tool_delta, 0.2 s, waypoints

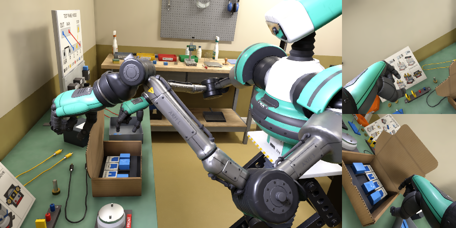R -147 440 882, -27 96 -2, -81 -24 -54, 35, tips 15 12 124, 15 81 125, 6 44 74, -10 40 66, -22 39 59. L -207 263 498, -27 95 17, 96 26 8, 17, tips 15 -25 124, 15 -69 125, 6 -44 74, -10 -40 66, -21 -39 60. Base. Camera 570, 2 38 92, 100 -6 0

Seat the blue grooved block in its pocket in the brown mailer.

R457487494498498483500t500500500i500501500m500500500r500500500l500500500 L500500500500500500499t500500500i500500500m500500500r500500500l500500499 B500500500
